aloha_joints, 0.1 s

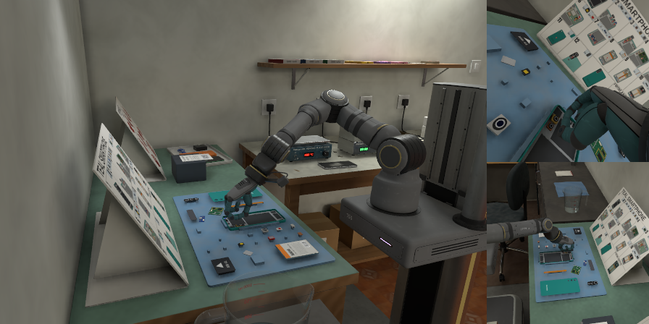R joints 74 64 81 115 -101 43 53, 531 -56 25, 4 0 -100, 100 1 4, 0, tips 14 33 90, 16 42 92, 6 37 57. Torso joints 524. Base. Camera 804 749 452, -32 -90 -30, -94 33 1
[1.299, 1.125, 1.417, 2.012, -1.770, 0.745, 0.923, 0.00, 0.014, 0.033, 0.090, 0.016, 0.042, 0.092, 0.006, 0.037, 0.057, 0.524, 0.000, 0.000, 0.000]

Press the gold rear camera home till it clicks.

[1.300, 1.127, 1.417, 2.010, -1.766, 0.741, 0.909, 0.00, 0.015, 0.035, 0.089, 0.016, 0.041, 0.091, 0.005, 0.036, 0.057, 0.524, 0.000, 0.000, 0.000]
